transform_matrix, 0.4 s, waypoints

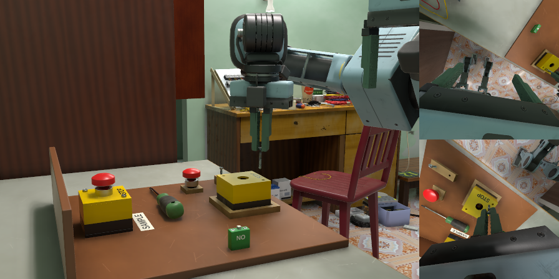R 347 -364 142, 0 -1 -100, -51 86 -1, 8. L 359 -68 275, 0 0 -100, 0 -100 0, 110. Base. Camera 936 244 312, -60 -78 -19, -79 61 -1
right matrix: -0.860 -0.510 0.001 0.347 -0.510 0.860 -0.009 -0.364 0.004 -0.008 -1.000 0.142; gripper: 0.008
left matrix: 1.000 0.000 0.000 0.359 0.000 -1.000 0.000 -0.068 0.000 0.000 -1.000 0.275; gripper: 0.110
base: 0.000 0.000 0.000

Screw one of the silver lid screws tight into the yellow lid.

right matrix: -0.841 -0.541 0.000 0.350 -0.541 0.841 -0.003 -0.353 0.002 -0.003 -1.000 0.138; gripper: 0.000
left matrix: 1.000 0.000 0.000 0.359 0.000 -1.000 0.000 -0.069 0.000 0.000 -1.000 0.275
